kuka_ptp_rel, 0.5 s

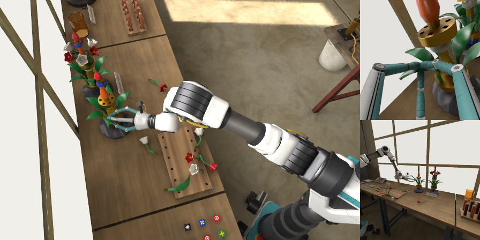R joints 146 51 106 106 -18 -62 -6, 212 -913 189, 35 -89 -29, -62 2 -79, 3, tips 0 -5 197, 4 3 198, -11 8 199. Torso joints 401. Base. Camera 535 -295 1289, -40 -29 -87, -60 80 1

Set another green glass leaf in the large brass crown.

PTP_REL {A1 -10.01, A2 -5.49, A3 15.72, A4 -2.07, A5 38.59, A6 9.42, A7 -15.09}
GRIP(14.0)
SET_torso({t1 1.1})
